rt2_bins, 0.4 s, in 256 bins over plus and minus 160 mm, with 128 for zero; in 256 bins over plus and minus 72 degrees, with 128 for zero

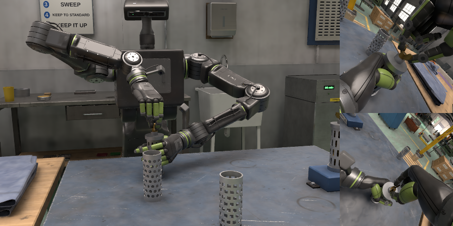R 454 -57 171, 6 2 -100, 94 33 6, 7, tips 15 31 124, 15 62 125, 7 43 75, -10 40 66, -21 39 59. L 445 -102 88, -17 -96 -21, -99 17 0, 0, tips 23 -46 117, 25 -77 128, 5 -42 104, -12 -53 116, -28 -104 102. Base. Camera 1477 -245 394, -96 22 -18, 23 97 -1

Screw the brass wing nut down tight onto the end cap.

0 128 128 128 128 128 69 236 128 128 128 128 128 128 128 128 128 128 128 128 128 128 128 128 128 128 128 128 128 255 128 128 128 128 128 128 128 128 128 128 128 128 128 128 128 128 128 128
